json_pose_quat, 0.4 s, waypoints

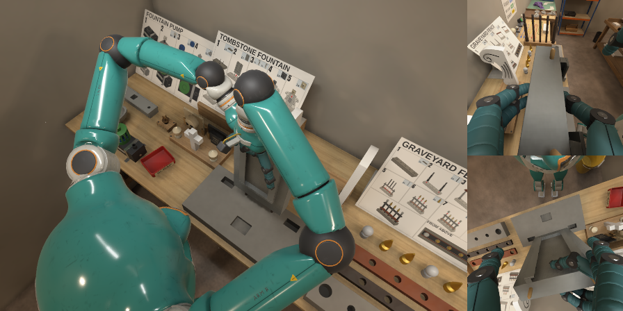R 367 -13 430, 0 -3 -100, -4 100 -3, 126, tips 0 -75 146, 12 74 147, -12 74 147. L 447 19 390, 23 -76 -61, -95 -30 2, 40, tips 0 29 146, 12 -28 146, -12 -28 146. Base. Camera 107 -317 1063, 31 45 -83, 82 -57 0
{"right": {"position": [0.367, -0.013, 0.430], "rotation": [0.001, 0.021, -1.000, 0.014], "gripper": 0.126, "thumb": [0.000, -0.075, 0.146], "index": [0.012, 0.074, 0.147], "middle": [-0.012, 0.074, 0.147]}, "left": {"position": [0.447, 0.019, 0.390], "rotation": [0.266, 0.728, -0.526, 0.350], "gripper": 0.040, "thumb": [0.000, 0.029, 0.146], "index": [0.012, -0.028, 0.146], "middle": [-0.012, -0.028, 0.146]}, "base": [0.000, 0.000, 0.000]}

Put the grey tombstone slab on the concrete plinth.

{"right": {"rotation": [0.001, 0.019, -1.000, 0.013], "middle": [-0.012, 0.074, 0.146]}, "left": {"position": [0.447, 0.019, 0.362], "rotation": [0.265, 0.727, -0.526, 0.352], "gripper": 0.025, "thumb": [0.000, 0.021, 0.143], "index": [0.012, -0.021, 0.145], "middle": [-0.012, -0.021, 0.145]}}
